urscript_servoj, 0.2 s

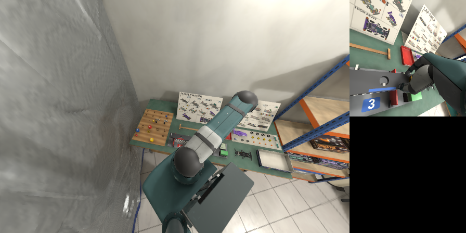R joints 89 68 124 -49 0, 83 -403 124, 0 0 -100, 2 -100 0, 17, tips 16 24 124, 15 69 125, 7 44 74. Torso joints 910. Base. Camera -4 124 1053, 45 -38 -81, -65 -76 0
servoj([1.5512, 1.1842, 2.1712, -0.8611, -0.0031])
rq_move(210)
set_thumb([0.016, 0.024, 0.124])
set_index([0.015, 0.069, 0.125])
set_middle([0.007, 0.044, 0.074])
set_torso([0.910])
set_base([0.000, 0.000, 0.0000])

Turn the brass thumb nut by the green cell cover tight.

servoj([1.6122, 1.1837, 2.1623, -0.8511, -0.0025])
set_index([0.015, 0.068, 0.125])
